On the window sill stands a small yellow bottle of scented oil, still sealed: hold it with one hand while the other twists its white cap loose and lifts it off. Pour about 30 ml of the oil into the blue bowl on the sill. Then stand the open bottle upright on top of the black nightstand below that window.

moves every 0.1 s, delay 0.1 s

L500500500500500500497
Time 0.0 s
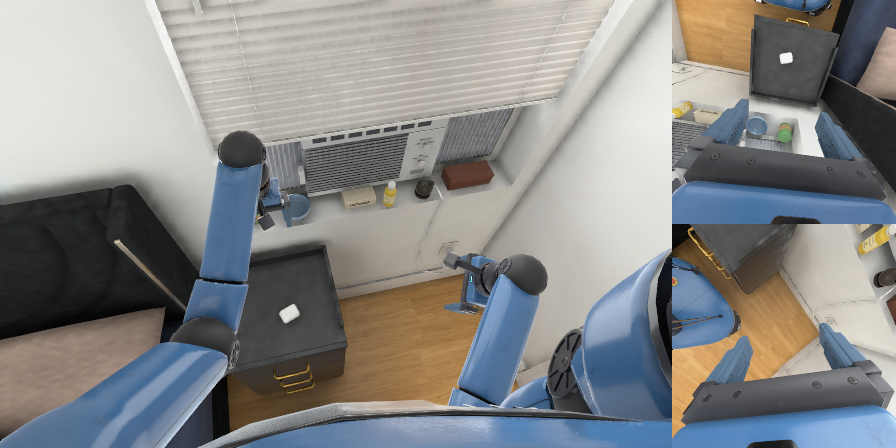C557 R568693337480593531525474593094e543648248 L460667362500600500402500479094e450634287

R500498506502502501500 L504498501501507500500
R499496517504504502493 L509495504503517500491
R499494527506506503500 L515491507506528500500
R499491536508508504493 L520488509507537501486
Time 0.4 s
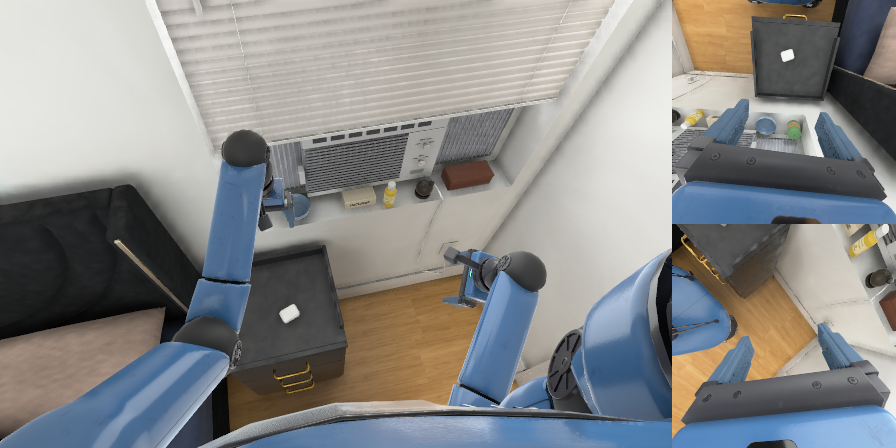C557 R568692342480591536529471591087e544648249 L463666363500600503400500497086e451634287

R498489539509510505500 L523487509508541502500
R496487540509510507495 L523487508509542502495
R495485539509509508500 L524486507509542503500
R495484538509509508496 L524486507509542505494
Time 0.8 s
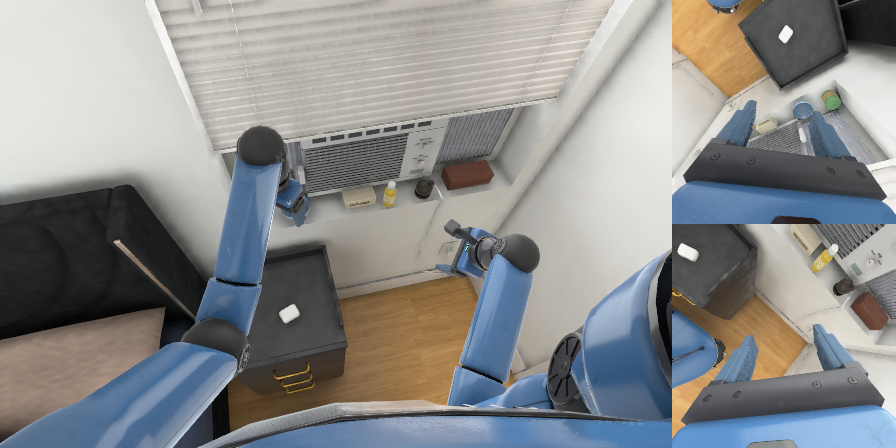C557 R567687359478584550545463581078e547649256 L472660367503599515417494556075e454634286

R494483537509509508500 L524485506510542506500
R493482537509509509496 L524484505510541506494
R493481536509509509500 L524484504510541507500
R492479536509509510496 L525484504511541508495
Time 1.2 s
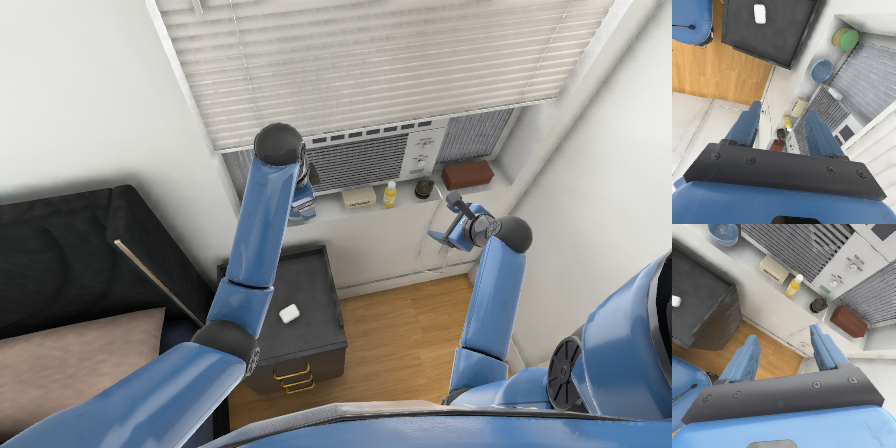C557 R564679376476573564560460569070e550649263 L483654369508596526467478592063e458633286

R491478535508508511500 L525484503512540509500
R491478533508508512496 L525483502512540510494
R491476533508508512500 L524483501512539511500
R491476532508507512496 L525482500513539511495
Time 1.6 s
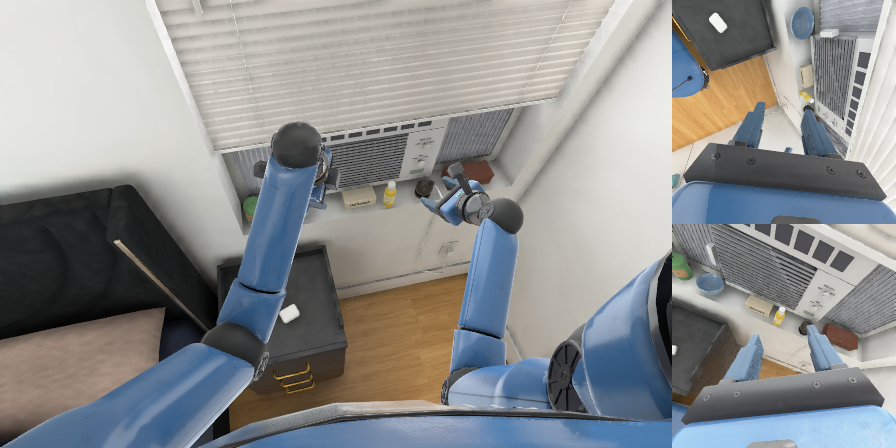C557 R560670391473560575575464555062e552648271 L495646371514592537529461587052e462633285

R489475531508507513500 L525482500514539512500
R489474530507507514500 L525482499514538513500
R489473529507506514500 L525481497515537514500
R490473528507506514500 L524481496516537514500
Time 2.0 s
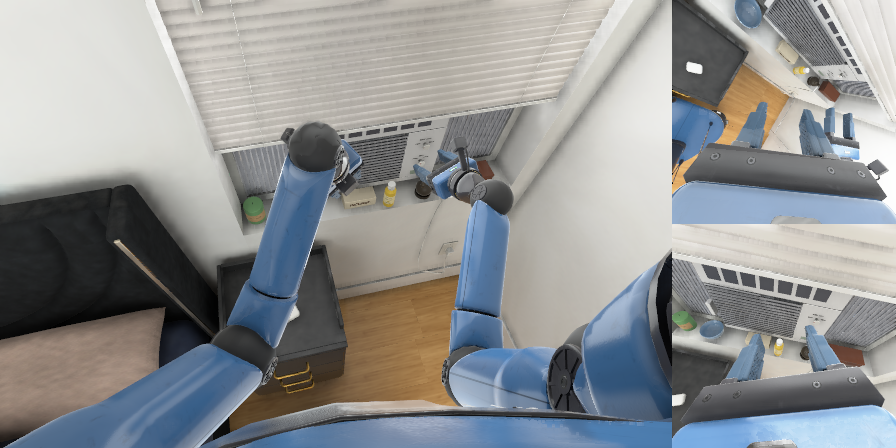C557 R556659405471546584587475543058e554647278 L506638370521586546578457545047e465633284

R489472527506506515500 L525481496516536515500
R488471525506505516500 L524481495517535515500
R490475522506504514500 L522482495516531514500
R492479517505504511500 L517486495513525512500
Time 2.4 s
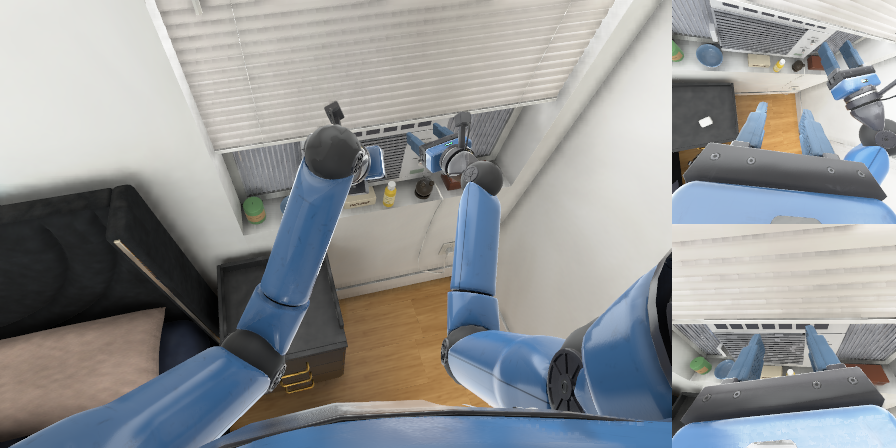C557 R551647417469530590594493534058e554645286 L516630368529579553596473488047e468633282

R495486511503503507500 L511490497509516507500
R497494504501501503500 L504496498503507503500
hold
L500500500500500500500
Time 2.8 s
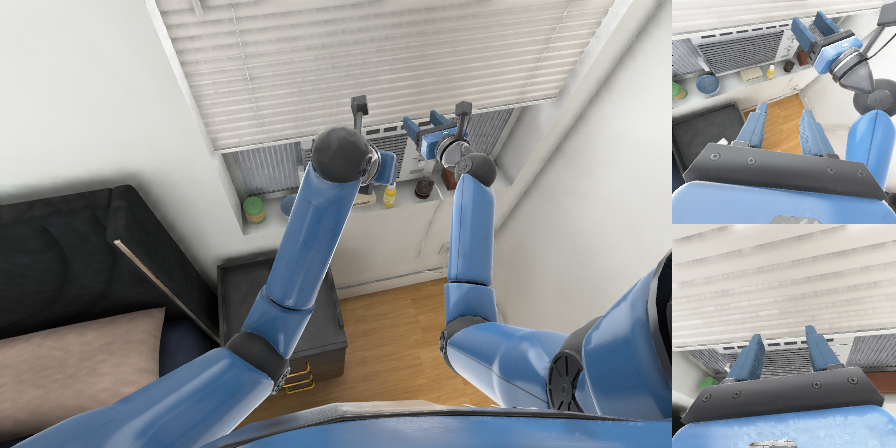C557 R549642421470524592595500531058e554644290 L520626367532577555593485466047e470633282

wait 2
R501501499 L500501500
R500503500e500504500 L500504500e500504500
R500507500e500508500 L500508499e500508500
R500511500e500512500 L499511499e500512500
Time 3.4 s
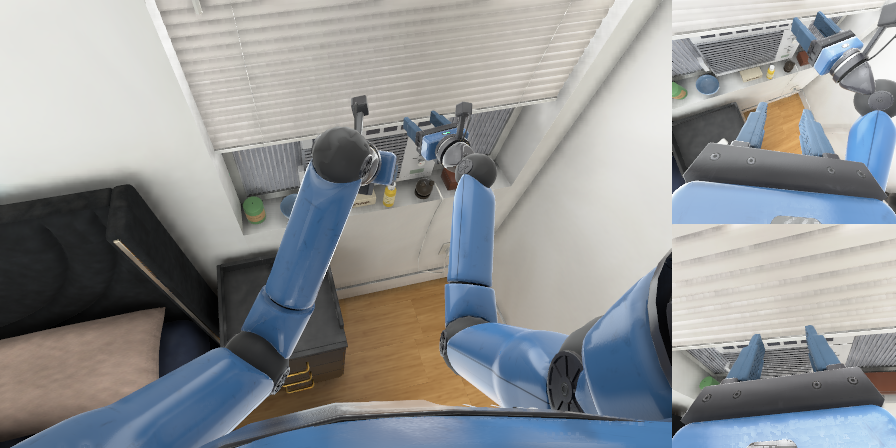C557 R549642421470524592595500531058e554644290 L520627367533577555593485466047e470633282

R500514500e500515500 L500513500e500515500
R500517500e500518500 L500517500e500518500
R500521500e500520500 L500521500e500520499
R500524500e500521499 L500524500e499522498
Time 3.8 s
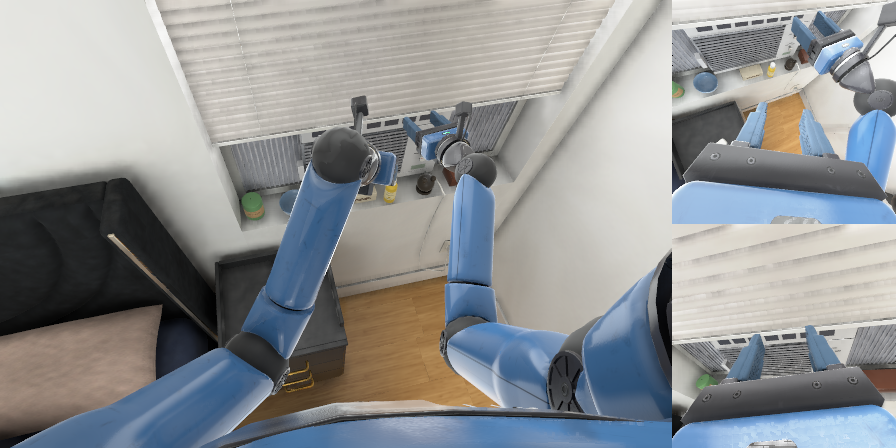C557 R549642421470524592595500531058e554644290 L520627367532577555593485466047e470633282

R500525499e500521499 L500525500e499522498
R500522499e500520499 L500522500e499521499
R500519500e500520500 L500519500e500520500
R500520500e500520500 L500519500e500520500
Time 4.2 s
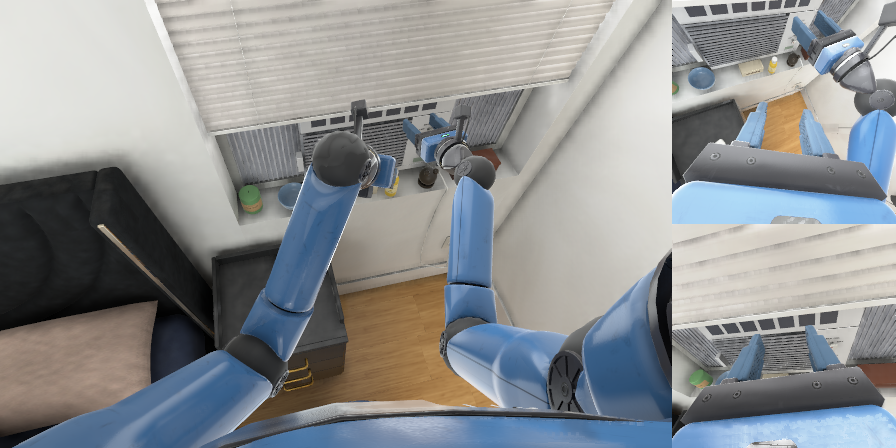C557 R549644421470524592595500531058e554644289 L520629367532577555593485466047e469633281

R500519500e500520500 L500519500e500520500
R500519500e500520500 L500519500e500520500
R500518500e500520500 L500518499e500520500
R500520499e500520500 L500519499e500520500
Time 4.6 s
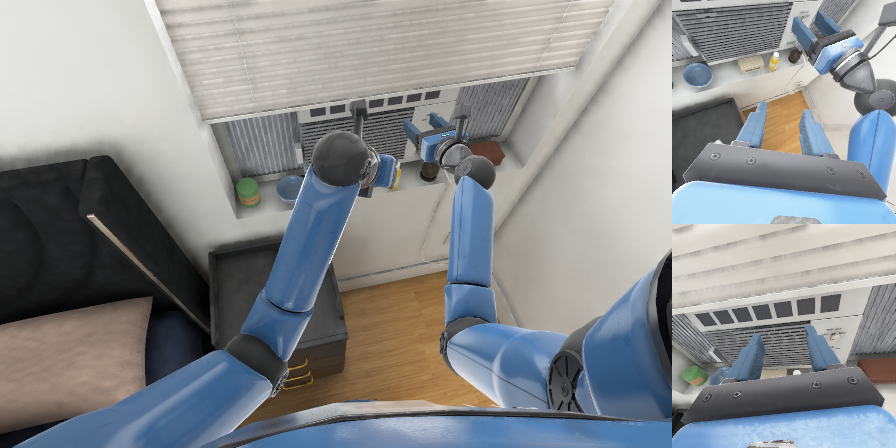C557 R549644421470524592595500531058e554644289 L520629367532577555593485466047e470633281

R500519499e500520500 L500519500e500520500
R500520500e500520500 L500521500e500520500
R500520500e500520500 L500520500e500520500
R500519500e500520500 L500519500e500520500
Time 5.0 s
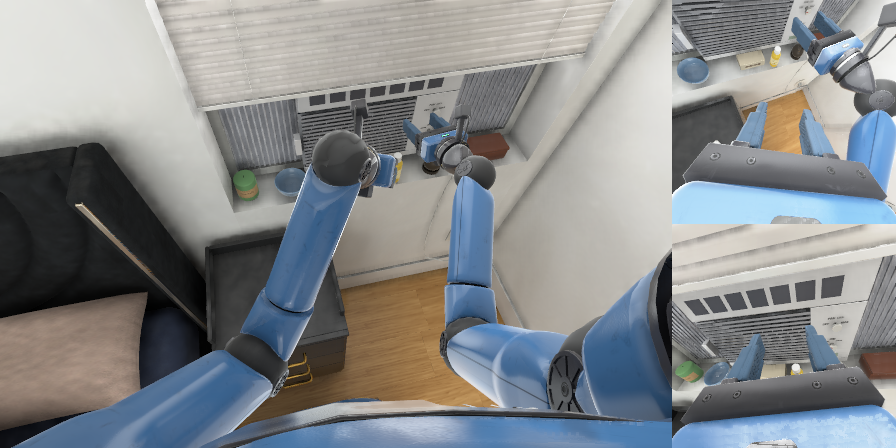C557 R549644421470524592595500531058e554644289 L520629367532577555593485466047e470633281

R500518500e500520500 L500518500e500520500
R500520500e500520500 L500520499e500521500
R500520500e500520500 L500520500e500520500
R500519500e500520500 L500520500e500520500
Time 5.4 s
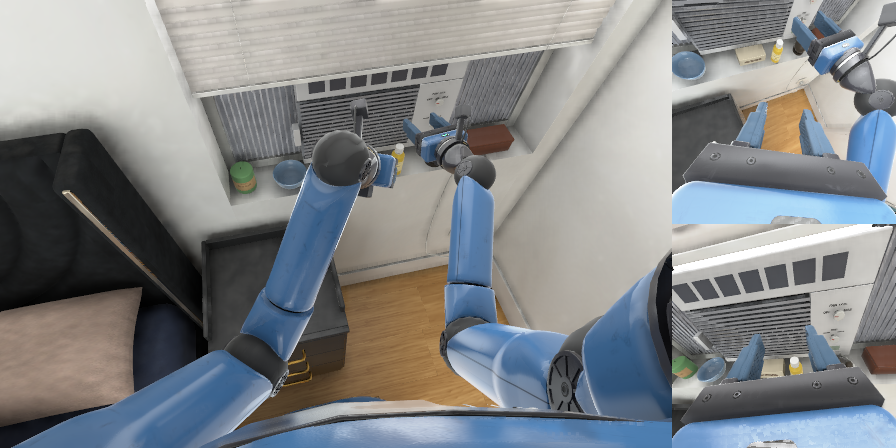C557 R549644421470524592595500531058e554644289 L520628367533577555593485466047e470633281

R500520500e500520500 L500520500e500520500
R500520499e500520500 L500520499e500520500
R500518499e500520500 L500518500e500520500
R500519500e500520500 L500519500e500520500
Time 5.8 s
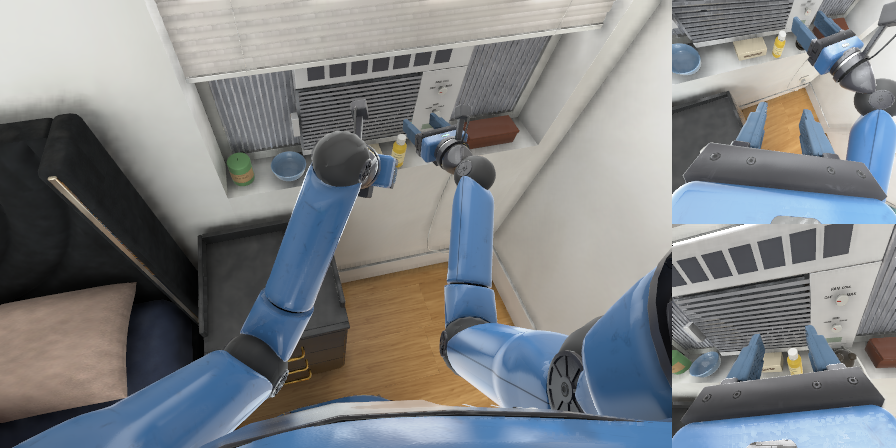C557 R549644421470524592595500531058e554644289 L520629367532577555593485466047e470633281

R500520500e500520500 L500520500e500521500
R499520500e500520500 L500521500e500521500
R500520500e500520500 L500520500e500521500
R500519500e500520500 L500519499e500520500
